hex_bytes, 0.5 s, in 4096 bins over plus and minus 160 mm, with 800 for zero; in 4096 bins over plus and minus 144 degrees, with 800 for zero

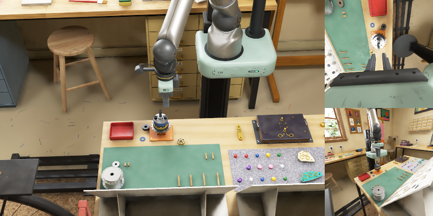R -19 1096 1114, -1 100 -1, -2 1 100, 19. Base. Camera 1266, -2 71 70, 100 3 0

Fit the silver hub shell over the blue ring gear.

8008037F7800800800D4E80070A800
